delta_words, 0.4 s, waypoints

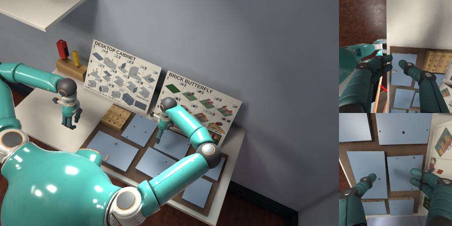R 119 1140 698, 0 100 0, 41 0 91, 73, tips 0 -52 146, 12 38 141, -12 39 141. L -292 1061 673, -3 100 -4, 41 5 91, 13, tips 0 16 146, 12 -14 146, -12 -14 147. Base. Camera 1284, 11 80 58, 99 -13 0

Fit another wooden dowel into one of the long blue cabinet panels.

R close 31t500515487i500482490m500482489 L right 0 close 1t500500500i500500500m500500500 B500500500
